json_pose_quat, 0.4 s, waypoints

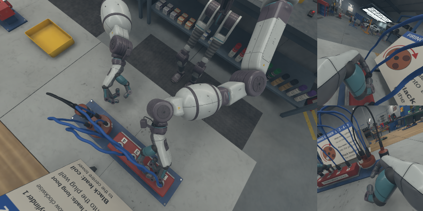R 877 -28 62, 24 77 -59, 95 -30 -1, 13, tips 24 34 133, 26 82 135, 9 54 93. L 1047 267 117, 84 -5 -54, -5 -100 3, 5, tips 24 -39 133, 27 -74 135, 9 -56 79. Base. Camera 994 231 719, -31 -16 -94, -64 77 8
{"right": {"position": [0.877, -0.028, 0.062], "rotation": [0.270, -0.720, -0.526, -0.363], "gripper": 0.013, "thumb": [0.024, 0.034, 0.133], "index": [0.026, 0.082, 0.135], "middle": [0.009, 0.054, 0.093]}, "left": {"position": [1.047, 0.267, 0.117], "rotation": [0.024, 0.878, -0.013, 0.477], "gripper": 0.005, "thumb": [0.024, -0.039, 0.133], "index": [0.027, -0.074, 0.135], "middle": [0.009, -0.056, 0.079]}, "base": [0.000, 0.000, 0.000]}

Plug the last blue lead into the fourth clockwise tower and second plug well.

{"right": {"thumb": [0.025, 0.034, 0.133], "middle": [0.009, 0.054, 0.092]}, "left": {"position": [1.046, 0.267, 0.113], "rotation": [0.023, 0.879, -0.014, 0.476], "gripper": 0.000, "thumb": [0.025, -0.051, 0.128], "index": [0.029, -0.062, 0.130]}}
